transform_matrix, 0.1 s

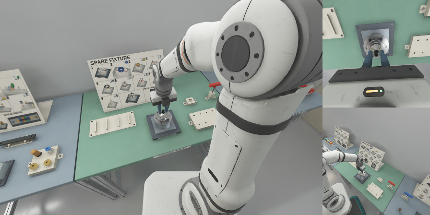R 421 140 978, 0 0 -100, 29 -96 0, 22. Camera 1 150 1489, 65 0 -76, 0 -100 0
matrix: 0.957 0.292 -0.004 0.421 0.292 -0.957 0.000 0.140 -0.004 -0.001 -1.000 0.978; gripper: 0.022

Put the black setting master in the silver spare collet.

matrix: 0.957 0.291 -0.003 0.420 0.291 -0.957 0.000 0.140 -0.003 -0.001 -1.000 0.995; gripper: 0.062
